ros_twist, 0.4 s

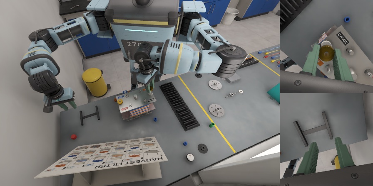R 537 -311 158, 0 0 -100, 43 -90 0, 33. L 376 84 187, 7 16 -98, 91 -42 0, 26. Base. Camera 783 121 726, -56 -13 -82, -18 98 -4

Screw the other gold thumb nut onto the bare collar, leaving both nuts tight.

right_twist: {linear: {x: 0.000, y: 0.000, z: 0.000}, angular: {x: 0.00, y: 0.00, z: 0.00}}
right_gripper: {position: 0.033}
left_twist: {linear: {x: 0.002, y: 0.000, z: -0.008}, angular: {x: -0.07, y: 0.03, z: 0.00}}
left_gripper: {position: 0.000}
cmd_vel: {linear: {x: 0.000, y: 0.000}, angular: {z: 0.000}}
